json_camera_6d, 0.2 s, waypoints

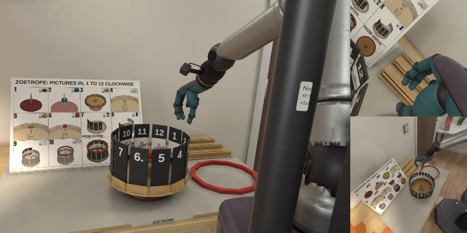R 31 3 1000, -10 96 28, -57 -28 77, 29, tips 15 23 124, 23 67 125, 6 67 125, -10 40 65, -22 39 59. Base. Camera 460, 8 -96 -26
{"arm": {"position": [0.031, 0.003, 1.000], "rotation": [-0.813, 0.087, -0.575, -0.574, -0.283, 0.768], "gripper": 0.029, "thumb": [0.015, 0.023, 0.124], "index": [0.023, 0.067, 0.125], "middle": [0.006, 0.067, 0.125], "ring": [-0.010, 0.040, 0.065], "little": [-0.022, 0.039, 0.059]}, "base": [0.000, 0.000, 0.000]}

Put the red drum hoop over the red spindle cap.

{"arm": {"position": [0.076, 0.028, 1.027], "rotation": [-0.571, 0.170, -0.803, -0.814, -0.245, 0.527], "gripper": 0.028, "thumb": [0.015, 0.025, 0.124], "index": [0.023, 0.068, 0.125], "middle": [0.006, 0.068, 0.125], "ring": [-0.010, 0.040, 0.066], "little": [-0.021, 0.039, 0.060]}, "base": [0.001, 0.001, 0.000]}
